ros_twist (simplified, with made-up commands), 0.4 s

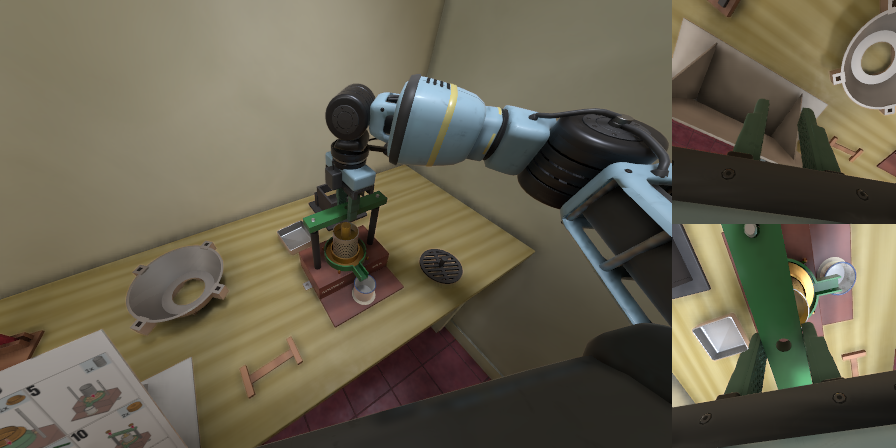R 557 -121 234, 0 0 -100, -95 -30 0, 34. L 390 460 311, 0 0 -100, 59 -81 0, 30. Base. Head -12 45. Camera 187 -17 571, 69 -15 -71, -21 -98 0

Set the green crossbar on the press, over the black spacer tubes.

right_twist: {linear: {x: 0.001, y: 0.000, z: -0.022}, angular: {x: -0.02, y: 0.00, z: 0.00}}
right_gripper: {position: 0.026}
left_twist: {linear: {x: 0.000, y: 0.000, z: 0.000}, angular: {x: 0.00, y: 0.00, z: 0.00}}
left_gripper: {position: 0.030}
cmd_vel: {linear: {x: 0.000, y: 0.000}, angular: {z: 0.000}}
head: {pan: 0.00, tilt: 0.00}
